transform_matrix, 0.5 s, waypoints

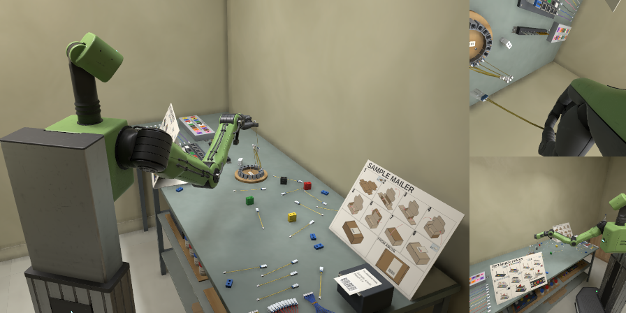R 802 -307 289, 68 -71 -20, 68 71 -20, 0, tips 18 39 106, 19 51 108, 7 43 71, -10 40 63. Base. Camera -906 -676 913, 88 24 -41, 26 -97 -1
matrix: -0.281 0.681 0.676 0.802 0.005 0.705 -0.709 -0.307 -0.960 -0.196 -0.202 0.289; gripper: 0.000; thumb: 0.018 0.039 0.106; index: 0.019 0.051 0.108; middle: 0.007 0.043 0.071; ring: -0.010 0.040 0.063
base: 0.000 0.000 0.000

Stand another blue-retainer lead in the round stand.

matrix: -0.282 0.682 0.674 0.802 0.006 0.704 -0.710 -0.308 -0.959 -0.197 -0.203 0.193; gripper: 0.001; thumb: 0.018 0.040 0.105; index: 0.019 0.050 0.107
